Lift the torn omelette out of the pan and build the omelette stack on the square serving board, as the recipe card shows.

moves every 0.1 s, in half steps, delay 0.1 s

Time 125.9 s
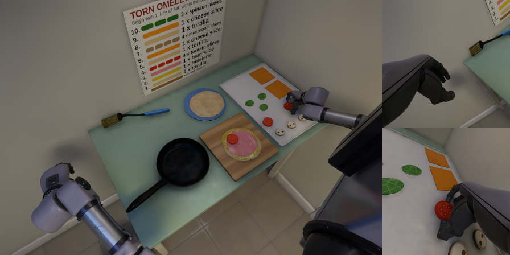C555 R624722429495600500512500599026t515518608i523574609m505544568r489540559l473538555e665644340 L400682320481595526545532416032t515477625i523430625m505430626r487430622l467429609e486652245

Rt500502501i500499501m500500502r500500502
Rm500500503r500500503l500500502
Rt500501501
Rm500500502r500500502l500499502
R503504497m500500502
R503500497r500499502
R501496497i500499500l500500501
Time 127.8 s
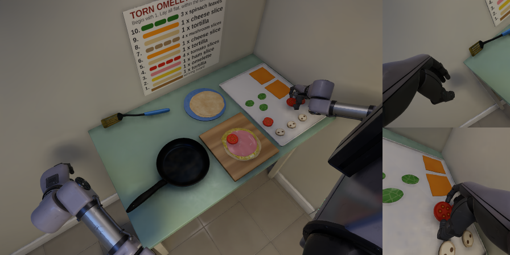C555 R624712429495600500512501599027t515517609i523575610m505544573r489540565l473538559e673636344 L400682320481595526545532416032t515477625i523430625m505430626r487430622l467429609e486652245

R481496486500492500500
R460490472500484500500
R436484456501476497500
R423482446501470497500
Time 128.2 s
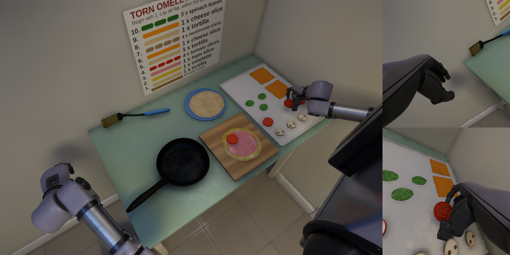C555 R618711425495600500504500600027t515517609i523575610m505544573r489540565l473538559e672637342 L400682320481595526545532416032t515477625i523430625m505430626r487430622l467429609e486652245

R415484443500466500500
R415488443500466500500
R412494442499466498500
R414500441499466498500
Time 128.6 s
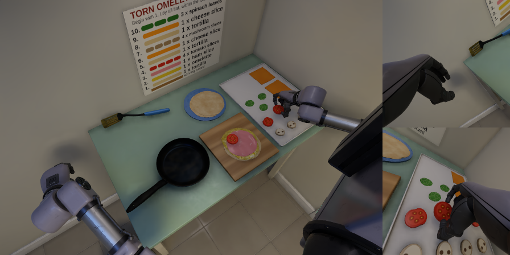C555 R598708411497600499476500597027t515517609i523575610m505544573r489540565l473538559e663649330 L400682320481595526545532416032t515477625i523430625m505430626r487430622l467429609e486652245

R415502443502466499500
R417502442502466499500
R415502443499468498500
R415502443499468498500
